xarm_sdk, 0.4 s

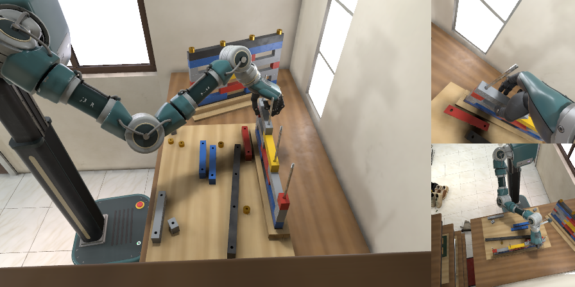R 688 -108 186, 0 -2 -100, 99 -16 0, 33, tips 15 23 124, 24 70 125, 6 71 125, -10 40 66, -21 39 60. Base. Camera 417 -797 743, 11 71 -70, 99 -17 -2
arm.set_servo_cartesian([687.8, -108.1, 185.8, 179.8, 1.0, 81.0])
arm.set_gripper_position(291)
arm.move_thumb(14.7, 22.7, 124.4)
arm.move_index(24.2, 70.4, 125.5)
arm.move_middle(6.2, 70.6, 125.1)
arm.move_ring(-9.6, 40.0, 66.2)
arm.move_little(-21.4, 39.1, 59.6)
base.move(0.0, 0.0, 0.0)

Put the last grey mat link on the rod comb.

arm.set_servo_cartesian([633.5, -100.6, 220.8, 180.1, 0.5, 81.5])
arm.move_thumb(14.8, 21.9, 124.4)
arm.move_index(24.2, 70.5, 125.5)
arm.move_middle(6.2, 70.3, 125.1)
arm.move_ring(-9.7, 40.3, 65.5)
arm.move_little(-20.9, 39.2, 59.0)
base.move(0.1, 0.1, 0.0)
